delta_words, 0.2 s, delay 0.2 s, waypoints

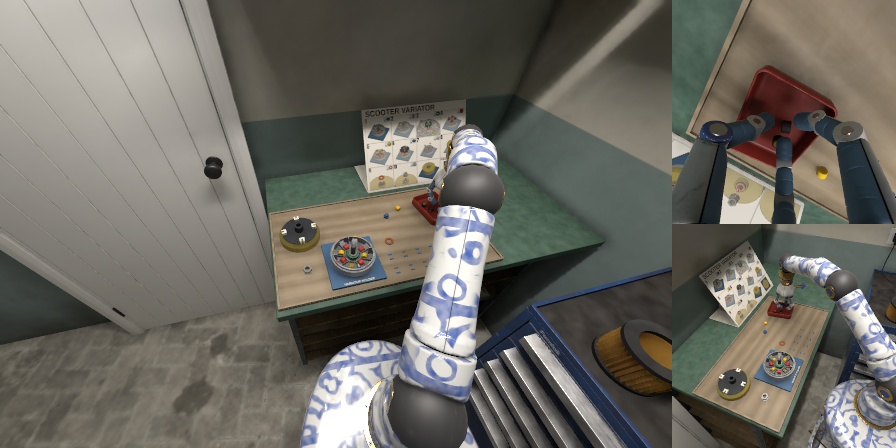R 354 582 643, 5 99 9, -93 8 -36, 24, tips 0 -20 147, 17 10 147, -17 10 147. Base. Head -8 47. Camera 645, 0 73 69, 100 0 0

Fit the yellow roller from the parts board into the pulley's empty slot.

R left 67 up 31 away 12 tipaway 0t500501500i500500500m500500500 B500500500 E500500
